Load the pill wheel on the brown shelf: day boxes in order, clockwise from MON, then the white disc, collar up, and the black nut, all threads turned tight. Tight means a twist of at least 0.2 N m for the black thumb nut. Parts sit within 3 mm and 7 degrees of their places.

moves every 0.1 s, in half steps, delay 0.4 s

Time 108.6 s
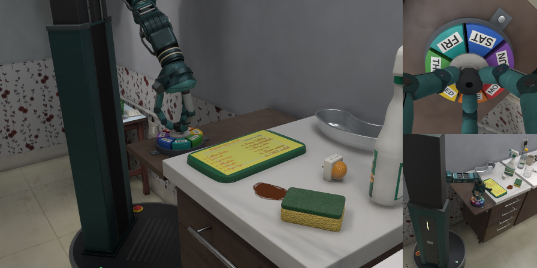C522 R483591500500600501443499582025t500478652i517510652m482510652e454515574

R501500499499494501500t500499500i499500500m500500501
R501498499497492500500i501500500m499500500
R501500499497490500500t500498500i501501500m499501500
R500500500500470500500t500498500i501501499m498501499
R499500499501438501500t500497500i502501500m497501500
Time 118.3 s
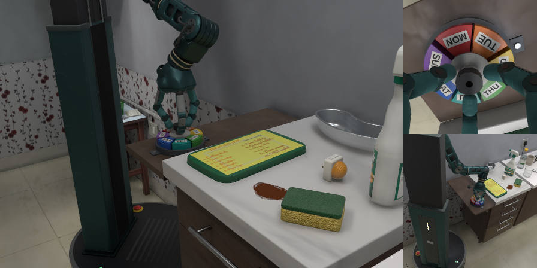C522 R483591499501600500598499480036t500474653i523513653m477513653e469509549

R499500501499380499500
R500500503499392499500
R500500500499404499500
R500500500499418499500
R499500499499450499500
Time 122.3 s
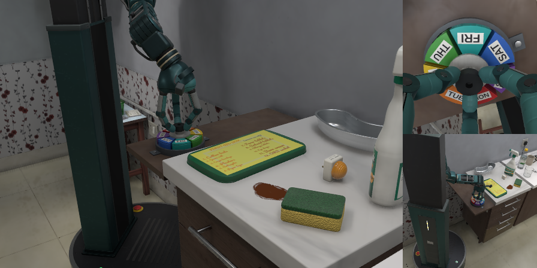C522 R483591499500600502415499553024t500479652i517510652m483510652e455515571

hold
hold
hold
Ri481488489m519488489
R501498499499498501500t500508497i491494496m509494496
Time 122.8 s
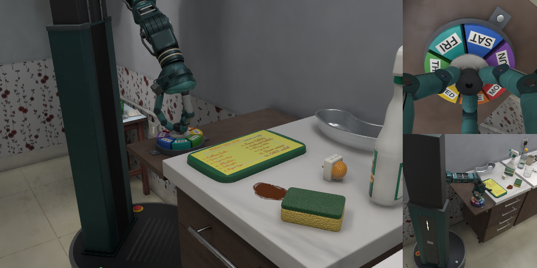C522 R483591500501600501443500582024t500479652i517510652m483510652e454515574

R501498499499494501500t500499500i499500500m500500501
R501498499499490501500i501500500m499500500
R501500499499482501500t500499500i501501500m499501500
R500500500499456501500t500498499i501501499m498501499
R500500500499426501500i501501499
R499500499499406499500t500498499
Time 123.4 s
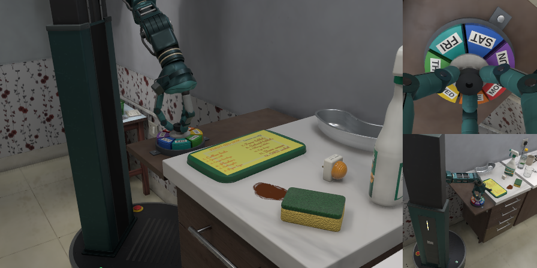C522 R483591500500600501441499581027t500478652i519511653m482510653e454515574

R500500497499394499500t500499500
R500498497500386500500t500500501i501501500m498501500
R500498497500384500500i501501501
R500498497500384500500
R500500500501384501500
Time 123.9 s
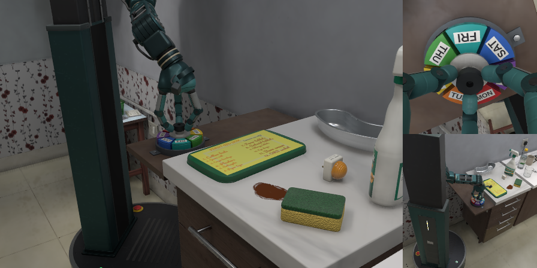C522 R483591500500600500407500536031t500475651i521512652m480511652e455515570

R501500501501384501500
R500500500501384501500t500499500
R500500500501386501500
R501498499500386500500
R503498500501386499500
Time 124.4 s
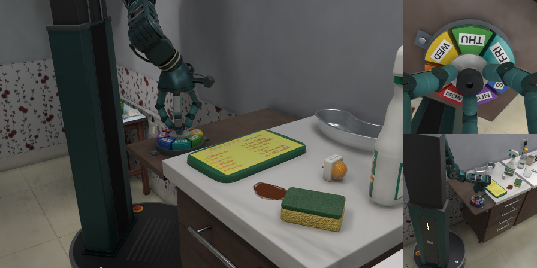C522 R483591499500600499422499438034t500475653i522513653m479512652e458511552

R501500501501384501500
R501500501501384501500
R500500500500386500500
R500500500500386500500
R501500501500384500500
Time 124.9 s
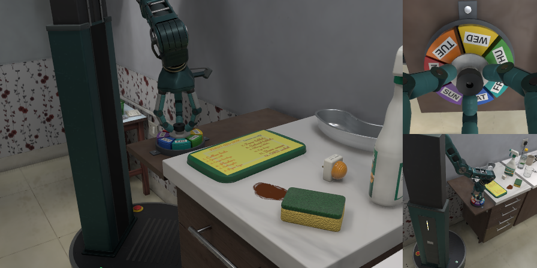C522 R483591499501600500513499401034t500474653i522513653m479512652e465506539

R501500501500384500500
R499500501499386501500
R499500501499386501500
R499500501500386500500
R499500501500386500500
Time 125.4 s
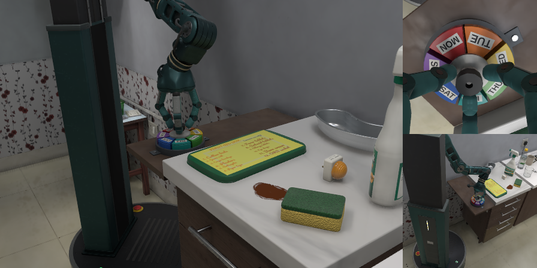C522 R483591499501600500596499471034t500474653i522513653m479512652e470508547

R500500503499386499500
R500500503499386499500
R499500501499384499500
R500500500497410500500
R499500499497456500500
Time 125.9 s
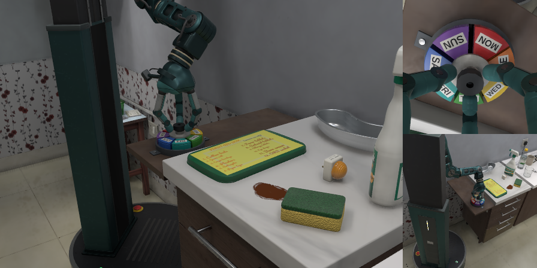C522 R483591499500600501580499559034t500474653i522513653m479512652e464513560

hold
hold
R500500500500500500500
hold
hold
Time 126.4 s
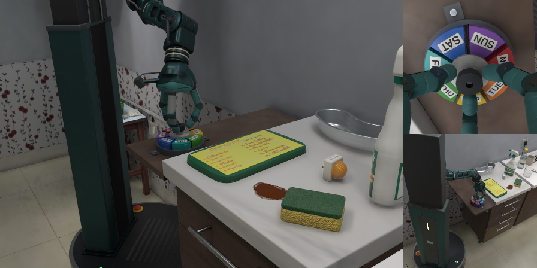C522 R483591499500600500521500598034t500474653i522513653m479512652e456515572

R501500501500508500500t500505500i495497500m503498501
R501500501500522500500
R503502500501560499500t500505500i495497500m504498500
R500502500501596499500t500501500m505497500
R500500500501614501500t500505498i494497497m506497497
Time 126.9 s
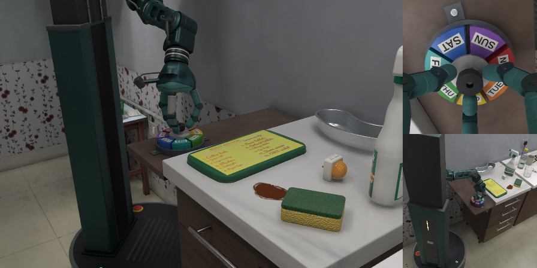C522 R483591499500600500521500598034t500474653i522513653m479512652e456515572

R499500501501620501500t500512495i485491492m512493494
R501500499500620500500t500518491i479488487m520488488
R500500497500620500500t500519491i479487487m521488487
R500498497501622501500i480488488
R499498499503622500500m520488488
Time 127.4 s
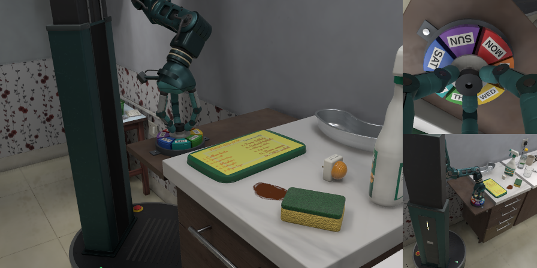C522 R483591500501600500586499551025t500478653i517510652m482510653e463513561

R499498499501622499500
R497498500501622499500
R497498500501622499500
R497498503501624499500
R497498503501626499500
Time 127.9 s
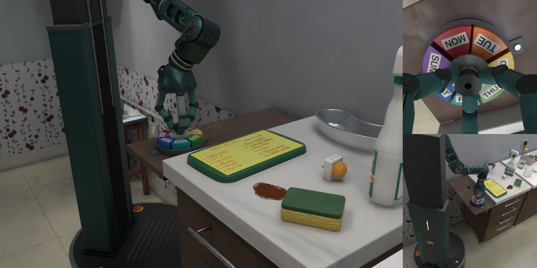C522 R483591499500600499587499450023t500478652i516509652m483510652e470507545

R500498503501626499500
R503498497499626499500t500516492i478486487m520488488
R496498499500618500500
R499500504500580497500i481488489m521487488
R501498499499536499500i478486487m520488488
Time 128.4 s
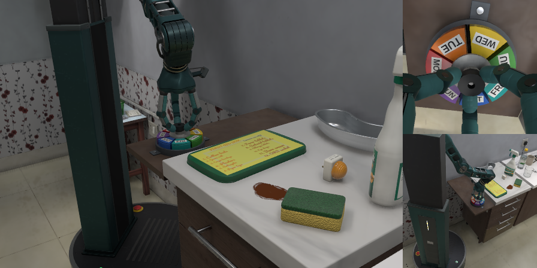C522 R483591500500600500509500400024t500481652i517510652m482511652e467505539

hold
Rt500513493
hold
hold
hold
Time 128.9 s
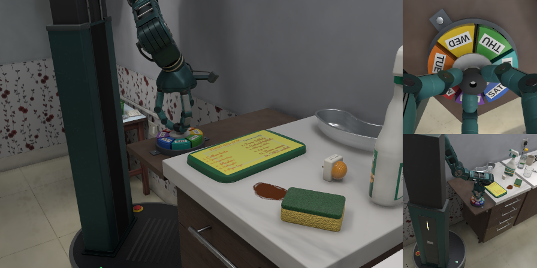C522 R483591500500600500448500415023t500482651i520511653m483510652e461509544

hold
hold
Rm520490488
Rm520490488
Rt500509496i483490492m515493493
Rt500503499i495497498m504498498
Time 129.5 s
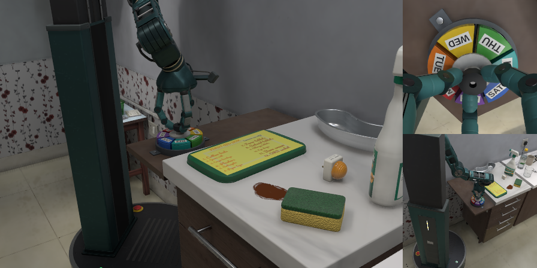C522 R483591500500600500448500415023t500482651i520511653m483510652e460509544

Rt500499500i501500500m499500500
R500496494t500499500
R500492494t500499500i502501500m499500500
R500484497t500499499m499501499
R501470499496502499500t500495499i505503500m495503500
R507452504484504490500t500487499i509505500m489506500
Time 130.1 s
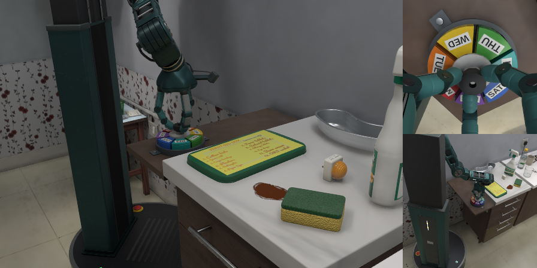C522 R483591500500600500447500415026t500481652i520512653m482511652e460509544

R513438510473506485500t500483500i513507499m486508500
R521426515460510475500m488507500
R531418520449514464500t500493501m493504500
R540414522444516457500
R548414522456518459500
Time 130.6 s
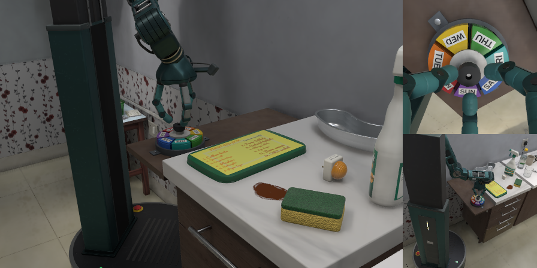C522 R484585499502600496445498417039t500473652i525515653m477513652e459511550

R554416519470518465500
R547436515486514475500
R533462510496508484500
R517484503500504494500
hold
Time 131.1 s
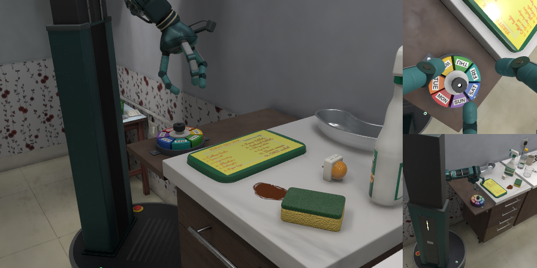C522 R493563503527585456432485429064t500460653i535520652m466520652e453515580

R501498501
hold
R500500500
hold
hold
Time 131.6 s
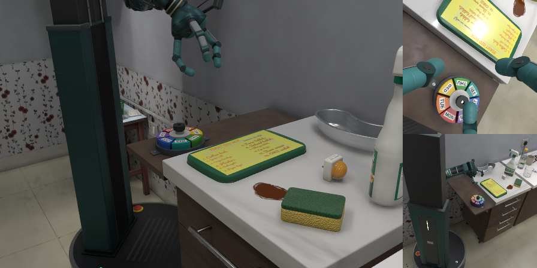C522 R500554505533579448425489435064t500460653i535520652m466520652e451515586

hold
hold
hold
hold
hold
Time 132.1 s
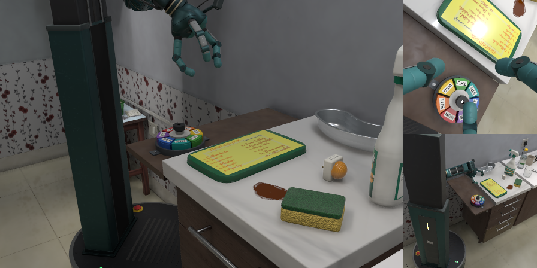C522 R500554505533579448425489435064t500460653i535520652m466520652e451515586

hold
hold
hold
hold
hold
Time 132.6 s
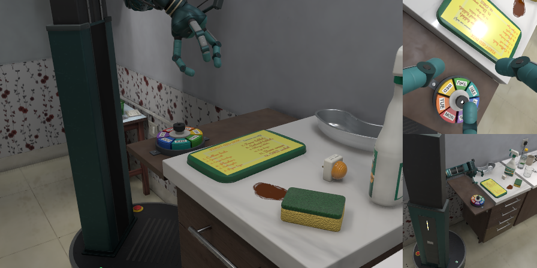C522 R500554505533579448425489435064t500460653i535520652m466520652e451515586

done
